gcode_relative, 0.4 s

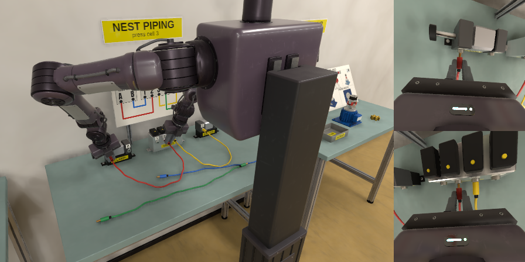R 554 18 64, 38 24 -89, 0 -97 -26, 12. L 554 298 64, 40 -24 -89, -1 -97 26, 12. Base. Camera -472 514 702, 75 -48 -46, -54 -84 1

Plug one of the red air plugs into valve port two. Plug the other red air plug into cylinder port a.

T1 G91 G1 X14.2 Y-0.7 Z0.2 A0.0 B0.0 C0.0 S0.2
T2 G91 G1 X14.8 Y-0.2 Z0.5 A0.0 B0.0 C0.0 S0.0
M100 (base) -0.4 0.0 0.0
